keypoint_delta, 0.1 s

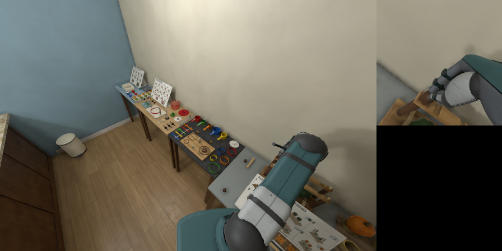R 679 781 529, 0 100 1, 76 -1 65, 0, tips 16 45 123, 24 54 125, 6 49 124. Base. Camera 1033, 0 68 73, 100 0 0

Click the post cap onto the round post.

R500504501499499498499499498t499503499i499498499m500499500 B500500500
